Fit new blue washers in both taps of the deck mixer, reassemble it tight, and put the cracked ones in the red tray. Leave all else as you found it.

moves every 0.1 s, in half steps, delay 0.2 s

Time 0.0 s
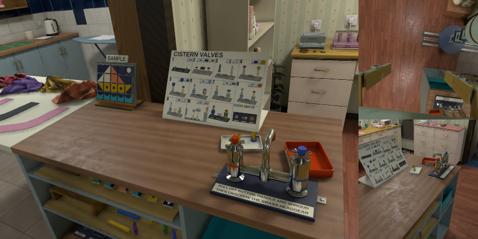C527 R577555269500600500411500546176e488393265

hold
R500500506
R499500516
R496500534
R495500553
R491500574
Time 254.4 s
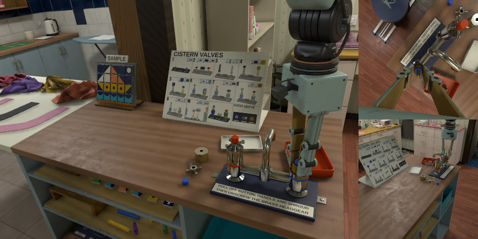C527 R565607386500600500509500600032e508430340

R501502501500588500500
R501502501500588500500
R501502501500576500500
R501502501500558500500
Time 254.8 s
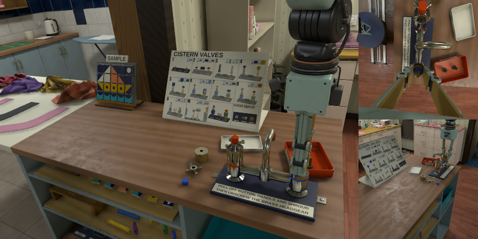C527 R565607386500600500565500576032e508430340

R501502501500536500500
hold
hold
R501502501500508500514
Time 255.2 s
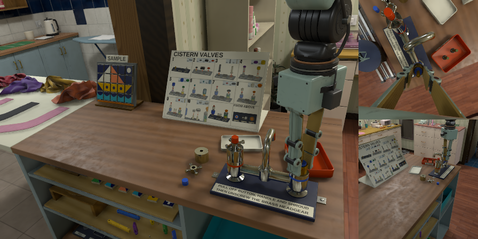C527 R565607386500600500586500551033e508430340

hold
hold
hold
R500500500
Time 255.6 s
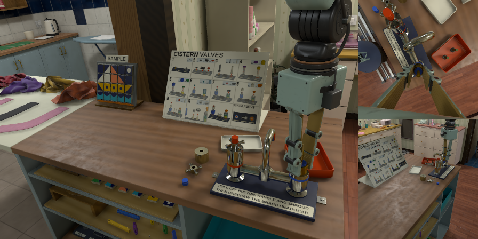C527 R565607386500600500587500549043e508430340

hold
hold
R500490500500496500500
R500476500500488500500
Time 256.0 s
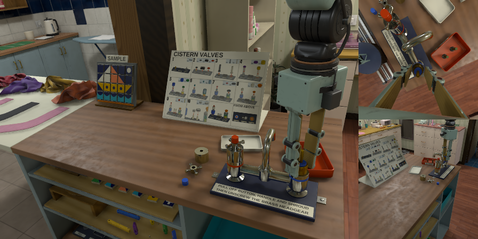C527 R565607386500600500588500548047e508430340

R499450499500474500500
R499426499500458500517
R500406500500446500500
R499400501500438500500
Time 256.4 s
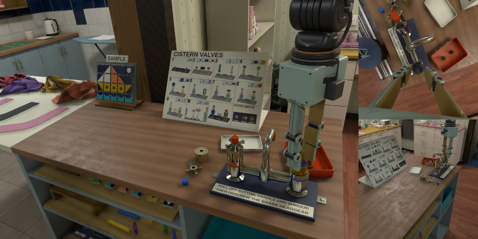C527 R565598386500600500578500563047e504424336

R486414512499432501500
R468434525499432501500
R445462544499432501500
R426484559499432501500
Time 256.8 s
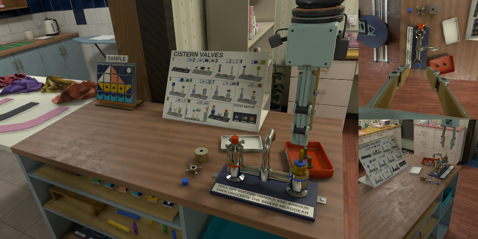C527 R562580388501600501541499591064e495415332

R413500570499432501500
R411502572499434501500
R411504572500434500500
R411512572501434501500
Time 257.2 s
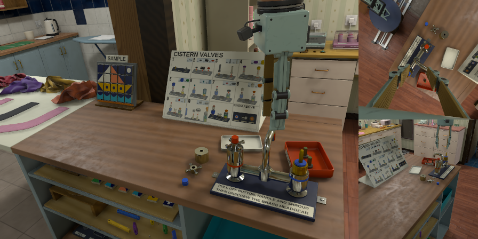C527 R545578401501600500492500600064e485413339

R413532570500436503500
R422552564500440503500
R426570559503444503500
R428578556503448503500
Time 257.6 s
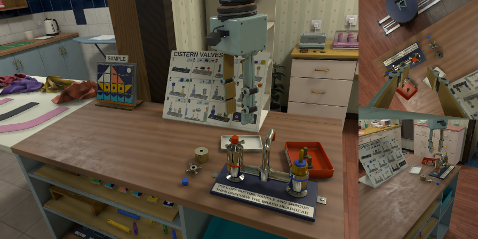C527 R527583416501600499448502585064e477415349

R431578553503452503500
R433582555503454503500
R441584549501460501500
R450588541503466500500
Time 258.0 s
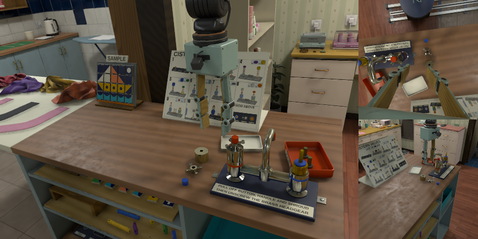C527 R512600427500600499420501561064e473425363

R467578527504478501500
R483556512503490503500
R497530503
hold
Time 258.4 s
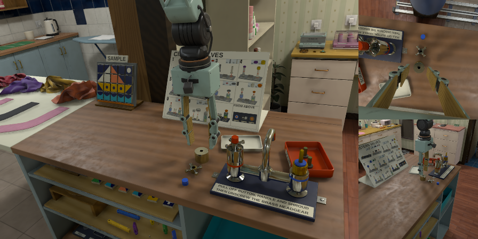C527 R505616434500600499411501545064e472435374

hold
hold
R500502500
R500510500
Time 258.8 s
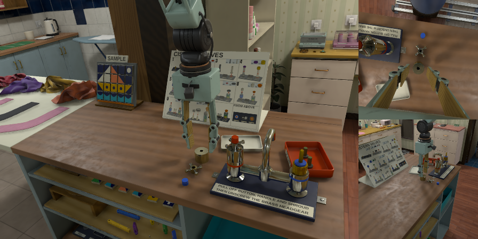C527 R505617434500600500411500546064e473436374

R500518500
R500530500
R500536500
R500530500
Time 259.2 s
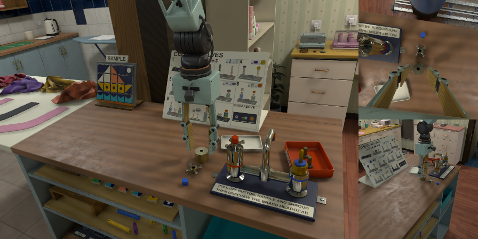C527 R505621434500600500411500546064e474438376

R500520500
hold
hold
R500500500
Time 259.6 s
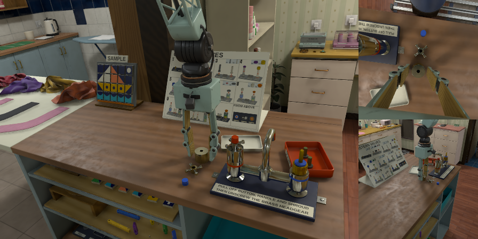C527 R505625434500600500411500546064e475441378

R500500500501500499471
hold
R500500500500500500500
R500500500
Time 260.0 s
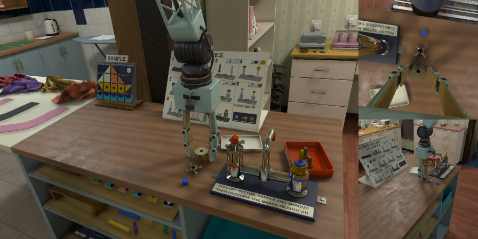C527 R505625434500600500411500546062e475441378

R500500500
hold
hold
hold
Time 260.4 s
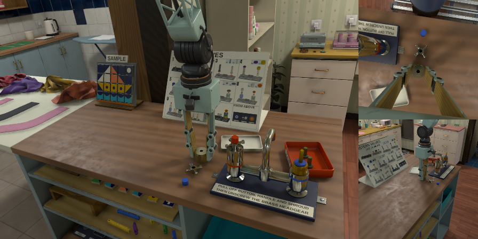C527 R505625434500600500411500546045e475441378

R500486500
R501470499
R504442496
R512420490
R530406476
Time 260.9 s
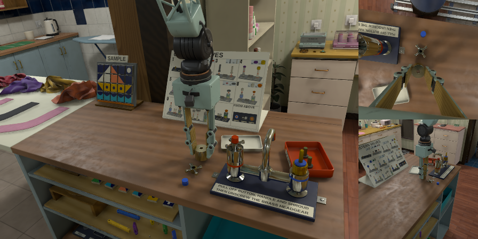C527 R505620433500600501411500546045e474437375

R548406463
R561414453
R566418447
R569422444
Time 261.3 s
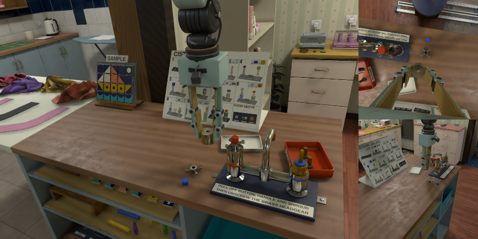C527 R514600427500600501411500546045e475424362

R570424442
R574430441
R580442438
R585464435
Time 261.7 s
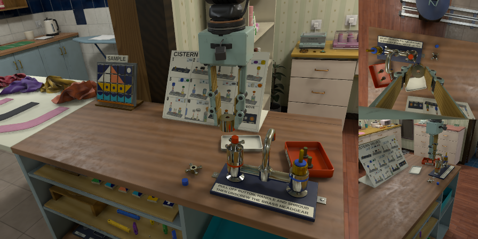C527 R528584415500600501411499546045e479415348

R588484429
R592498427
R591508426
R585526432
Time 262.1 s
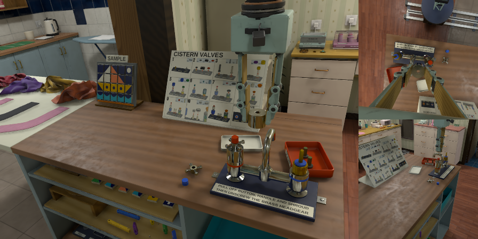C527 R547579400499600501411499546045e487414338

R577542441
R559538454
R538524468
R516510485
